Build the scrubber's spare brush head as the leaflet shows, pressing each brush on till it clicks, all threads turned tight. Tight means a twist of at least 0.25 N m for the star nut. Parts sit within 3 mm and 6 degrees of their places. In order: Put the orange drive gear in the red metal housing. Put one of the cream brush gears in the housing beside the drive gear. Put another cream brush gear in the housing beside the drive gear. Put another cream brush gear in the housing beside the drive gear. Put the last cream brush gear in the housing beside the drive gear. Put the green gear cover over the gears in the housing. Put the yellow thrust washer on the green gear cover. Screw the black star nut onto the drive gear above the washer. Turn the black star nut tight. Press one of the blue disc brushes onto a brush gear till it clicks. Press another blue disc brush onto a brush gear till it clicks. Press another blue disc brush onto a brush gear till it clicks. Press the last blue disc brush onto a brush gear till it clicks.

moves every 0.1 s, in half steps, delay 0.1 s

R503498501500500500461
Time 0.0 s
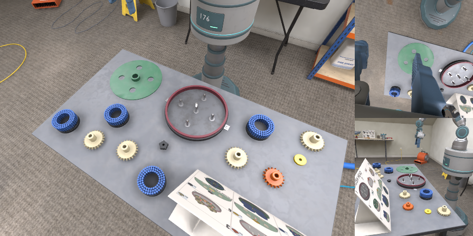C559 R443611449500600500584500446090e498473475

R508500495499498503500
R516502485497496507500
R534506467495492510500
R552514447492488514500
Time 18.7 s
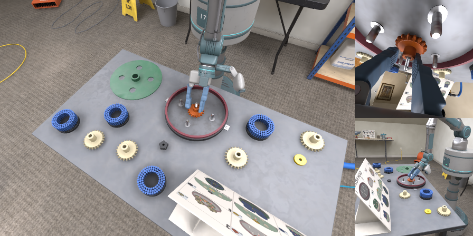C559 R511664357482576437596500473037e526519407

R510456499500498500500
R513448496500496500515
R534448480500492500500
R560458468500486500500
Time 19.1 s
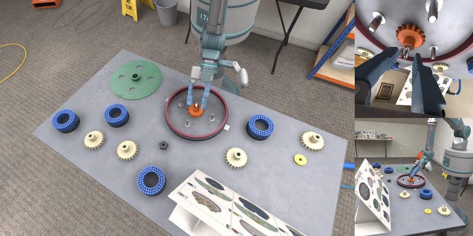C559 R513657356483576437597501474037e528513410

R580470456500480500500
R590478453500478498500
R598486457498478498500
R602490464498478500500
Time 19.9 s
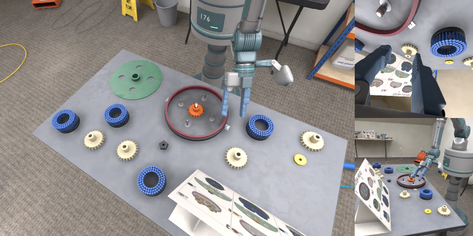C559 R553650340503576435600500505052e552510410

R607504484498478500500
R609504484498478498500
R607504487500478498500
R608504488500478500500
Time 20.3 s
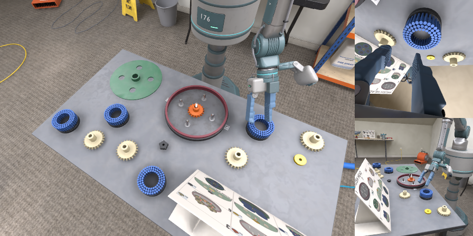C559 R576652336513575435598500520052e564513409

R607504490498480500500
R607506490499480498500
R606508490499480497500
R603506490499480497500
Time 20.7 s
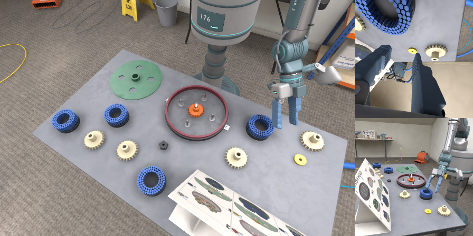C559 R596653333521575437595501532052e572516410

R597506493500482500500
R586504493500486500500
R562502496498490499500
R538500501498492499500
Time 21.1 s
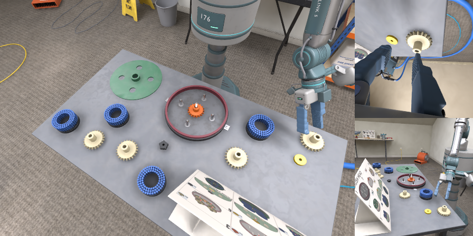C559 R618656330529575441589500545052e583523411

R517496502
hold
hold
hold
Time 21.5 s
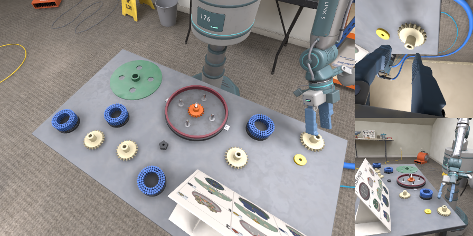C559 R621656330531575441588500547052e584523411

hold
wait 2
R504506493
R509518484501500498500
R510536481
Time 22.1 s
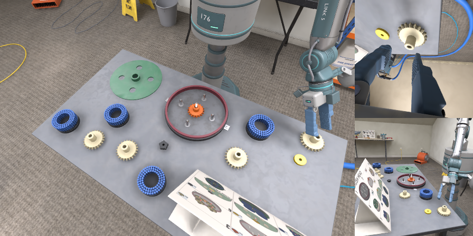C559 R622658328531575441588500547052e584526410

R509546482
R506544489
R505532496
R500514500
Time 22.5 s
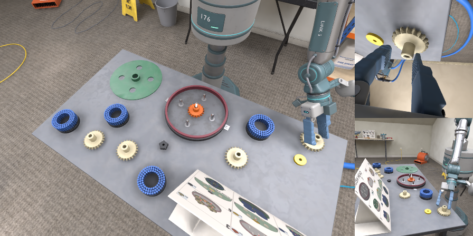C559 R624667325531575442588499547052e585534408

R499502502
hold
R501498503500500500460
R501498503500500500460
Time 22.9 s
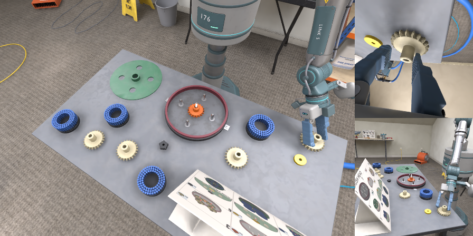C559 R624668325532575441588499547052e585536407

R501496503500500500460
R499496502500500500465
hold
hold
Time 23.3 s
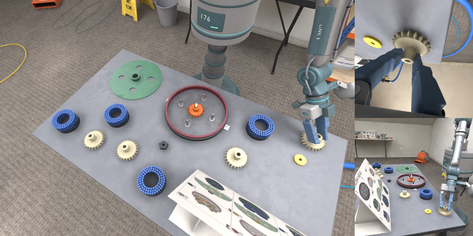C559 R624668325531575442588499547026e585537407

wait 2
R500482504
R497466505
R484446510500502500500
R466436518500504500500
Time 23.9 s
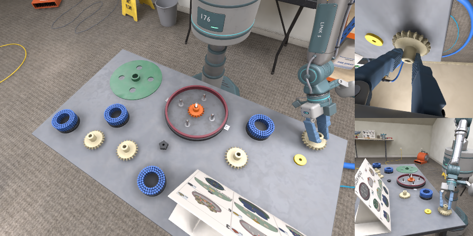C559 R624664325531575442588499547026e584531408

R438442533500506500500
R413458544499510502500
R401472547500512500500
R399476550500514500500
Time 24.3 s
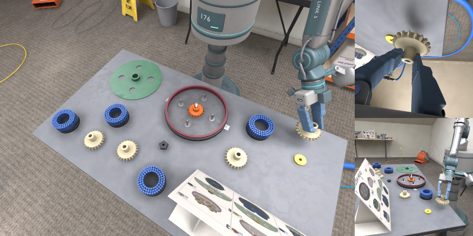C559 R609654332528575440591500542026e577518410

R399478552500514500500
R397478551499516502500
R396480550499516502500
R397482551500516500500
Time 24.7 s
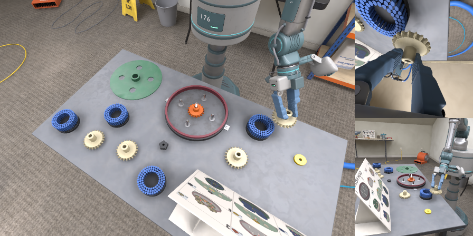C559 R591650342523575437594500534026e569511412

R397482553502518501500
R396484551502518501500
R394486552500520500500
R395488551500520502500
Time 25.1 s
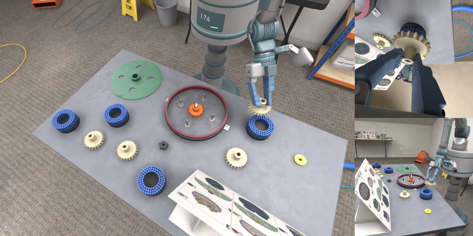C559 R567646353514575435598499521026e554504413

R395490553500522502500
R396492552500522500500
R396494551500522500500
R397498552500524502500
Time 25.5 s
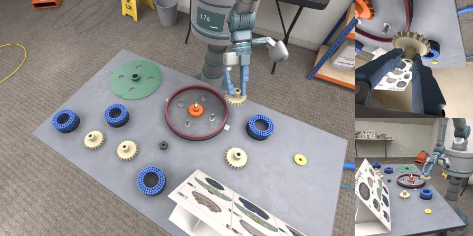C559 R545645364505575434600499506026e541501415

R401502550500524502500
R411504546500522502500
R434502534500516500500
R460500522500510500500
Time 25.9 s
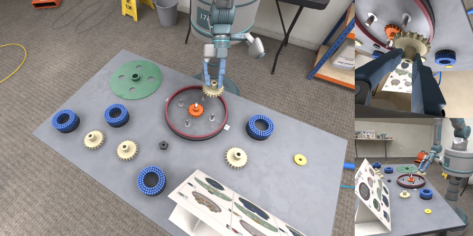C559 R525645374494575434599500490026e529502416

R481500510
R495498505500502502500
R500498502
hold
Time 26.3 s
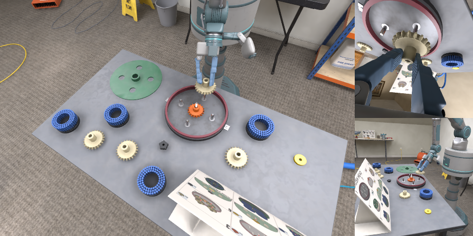C559 R522646376491575434599500487026e527502416

hold
hold
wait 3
R500506500500494500500
R499516496500488500500
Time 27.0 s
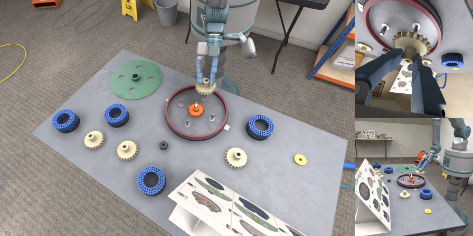C559 R522646375492575434599500488026e527503416

R500528496498484500500
R500534496498484500500
R500540500
R498542502500496500500
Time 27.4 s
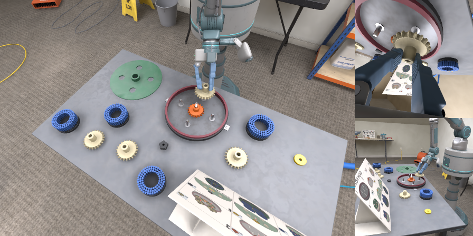C559 R522654374499575433600500498026e522511412

R500542504
R500538502
R500530502
R500520502
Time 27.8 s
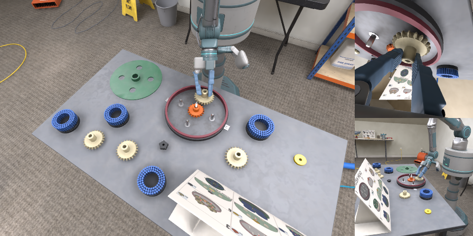C559 R522662374499575434600500499026e520518409

R500508502
hold
hold
R500500502500500500510
hold
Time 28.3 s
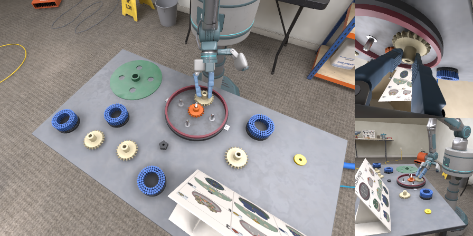C559 R522664374499575433600500499026e520521408

hold
hold
hold
hold
R502488504
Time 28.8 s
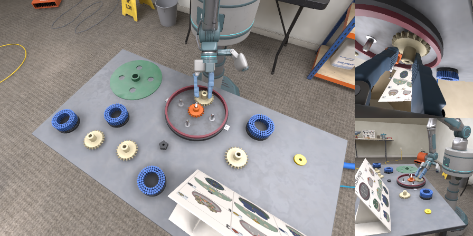C559 R522664374499575433600500499037e520521408

R506476504
R504458502
R502446502
R500452502
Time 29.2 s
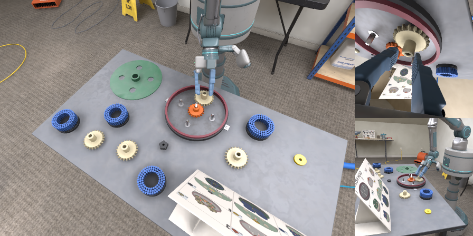C559 R523657374499575433600500499037e522514411

R500468502
R500484502
hold
hold
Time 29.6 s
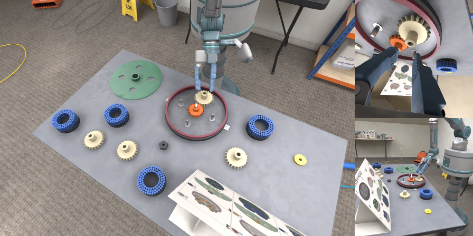C559 R523653374499575434600500499037e523509413

hold
B503498500
B513490500
B526481500
B537473500
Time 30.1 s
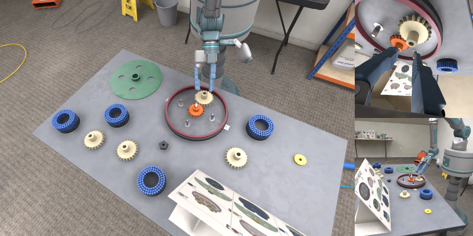C559 R521652374499575433600501499037e520510412

B542469500
B541470500
B533476500
B521485500
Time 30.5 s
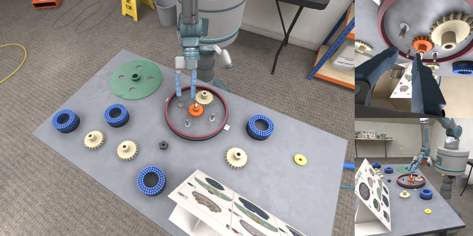C559 R499653365499575434600500499037e498509403

hold
hold
hold
hold
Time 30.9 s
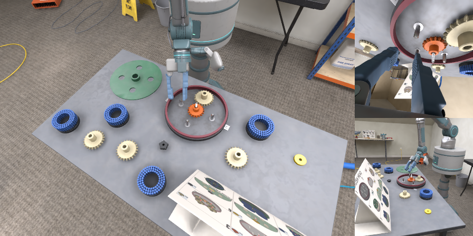C559 R496652364499575433600500499037e495509402

hold
hold
hold
R488498498500502500515
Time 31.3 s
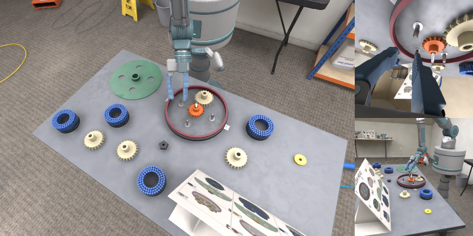C559 R496653364499575433600500499037e495509402

R472498492500504500500
R448498485500508500500
R429498478500512500500
R411500469500514500500
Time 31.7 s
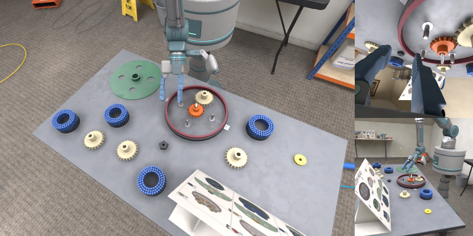C559 R488653361496575434600500494052e492509403

R402500466498514500500
R399500467498514500500
R398500468500514500500
R400498466500514502500
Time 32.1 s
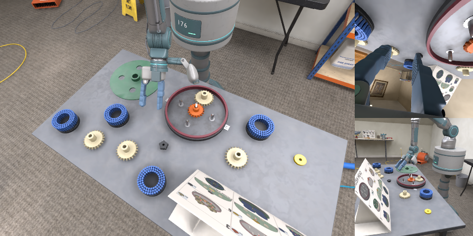C559 R465654353489575434599499483052e479511408

R398498465500512502500
R400500467500510500500
R399500466500510500500
R402500466500510502500
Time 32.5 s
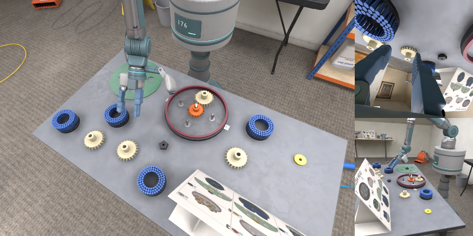C559 R443655345484575435597499476052e469515411

R403500467499510502500
R400498467498510501500
R401500468500508500500
R408498468501506502500
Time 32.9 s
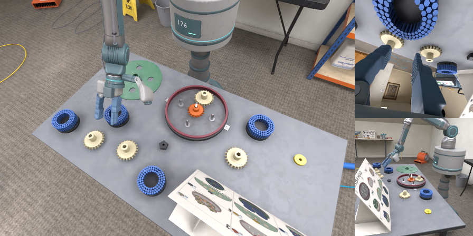C559 R422655337481575436595499470052e462522413

R420500473501506502500
R443498481
R465496489499504503500
R485496494
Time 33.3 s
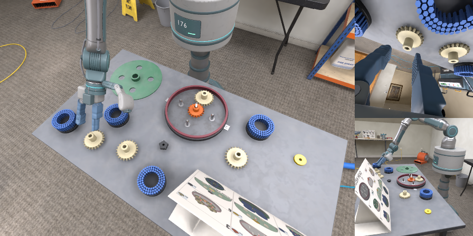C559 R410656333479575437595500467052e458527414

hold
R503496501500500500500
hold
hold
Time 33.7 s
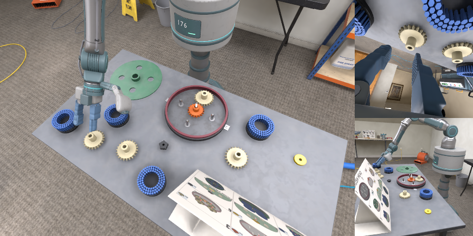C559 R408656333478575437594500467052e457527414

hold
hold
R506498500
R508500499
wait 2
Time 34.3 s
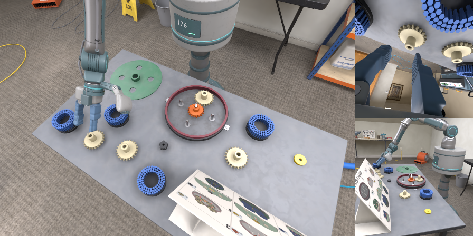C559 R409656332478575437594500467052e458528413

hold
R501500496
R500508487
R499522479
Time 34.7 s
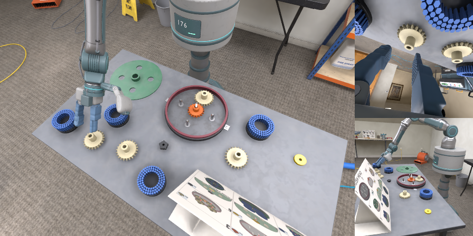C559 R409657331478575437594500467052e458529413

R498532477
R498538482
R498538488498500501500
R498530494
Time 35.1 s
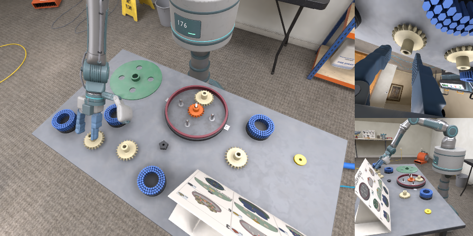C559 R408664327478575437594500467052e457536410

R499520498
R502508499
hold
R503498501
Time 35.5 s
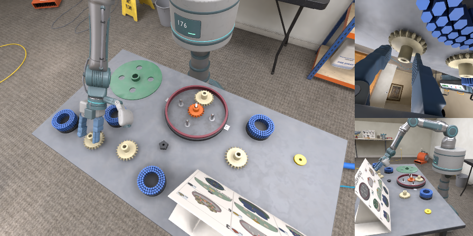C559 R408668326478574437594500467052e457541409

R503498503500500500460
R503498501500500500460
R503496501500500500460
hold
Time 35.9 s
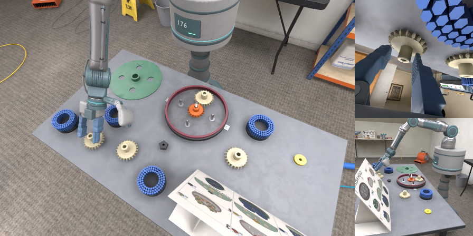C559 R408668326478574437594500467052e457542409

hold
hold
R503498503500500500460
R503498501500500500490
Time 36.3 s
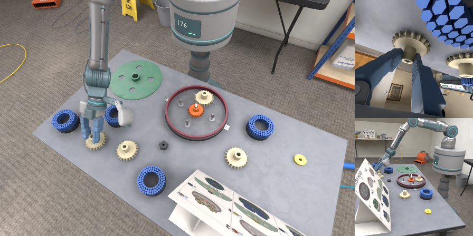C559 R408668326478574437594500467027e457541409

R503498501500500500490
R503498501500500500490
hold
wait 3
R503484503
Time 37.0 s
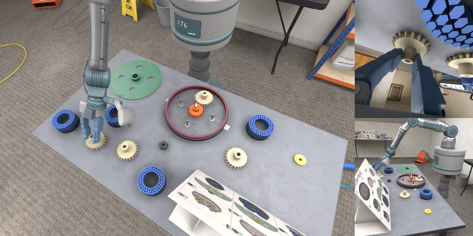C559 R408668326478574437594499467026e457542410

R506468504
R518444509
R536430519500496500500
R563432533500494500500
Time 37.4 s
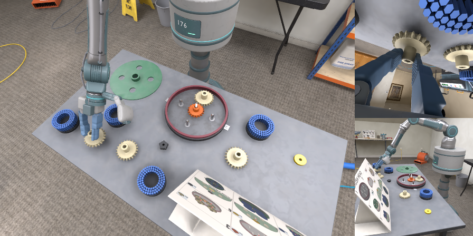C559 R410661327478574437594500467026e458536410

R585446545500492500500
R597462550500492500500
R600472551500490500500
R603482553500490500500
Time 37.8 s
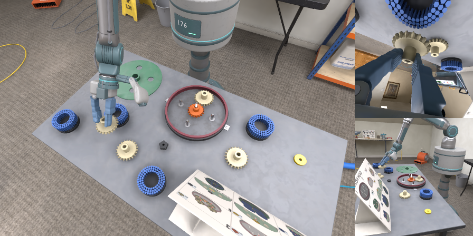C559 R429650338482574435596500473026e466516413

R604486552500488500500
R604488554500488498500
R605490554502490498500
R603492554
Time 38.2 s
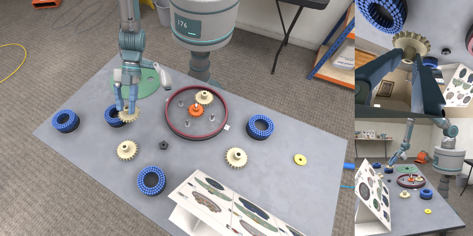C559 R448648347486574434598500479026e471509413

R603492553
R602494553500498500500
R602494553
R602494554
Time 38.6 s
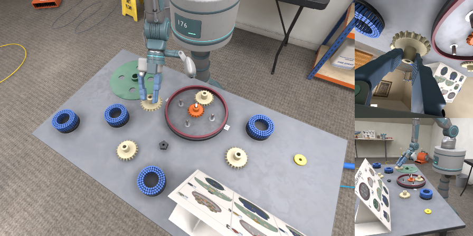C559 R469646358487574434598500481026e482504411

R599494553500496498500
R593496550500494498500
R584496546500494500500
R561496534500496500500
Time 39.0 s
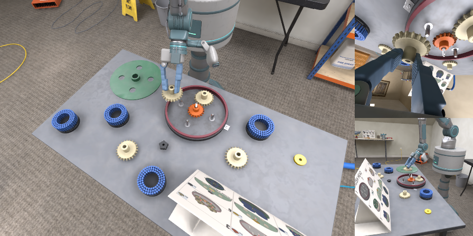C559 R492645370489574434599500483026e498503406

R538496522
R516498512
R505498505
hold
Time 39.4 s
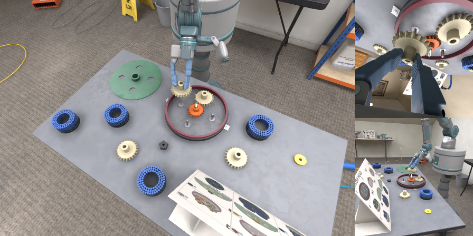C559 R497645373489575434599500484026e502503405

hold
hold
hold
R496496503
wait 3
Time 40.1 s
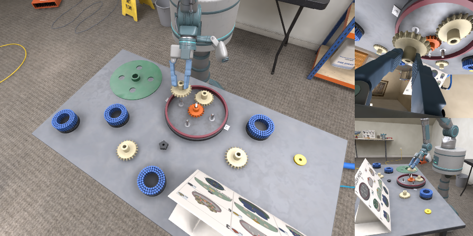C559 R496645373489574434599500484026e501503405

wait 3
R497504494498498500500
R497514484498496500500
R497526478500496500500
R497532478500496500500
R498538486
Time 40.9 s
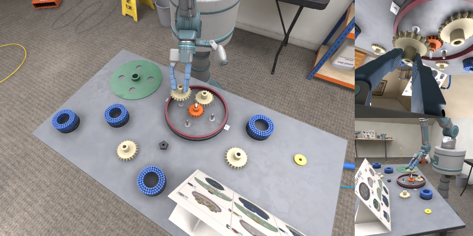C559 R496649369491574434599500486026e500506403

R499542496
R501546504
R501544504
R501534504
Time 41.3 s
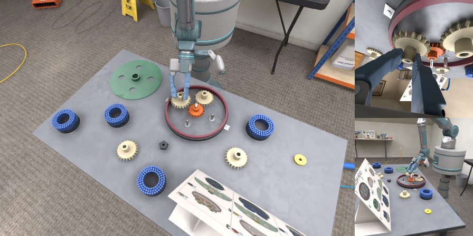C559 R496658367491574433599500487026e499516398

R498522502
R499510504
hold
hold
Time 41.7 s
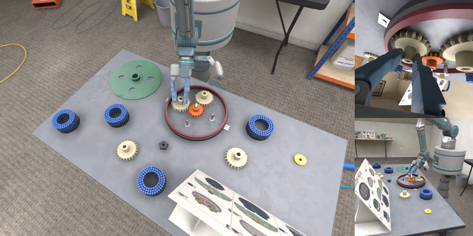C559 R496664367492574433599500488026e498522395

R500500502502500500511
hold
hold
hold
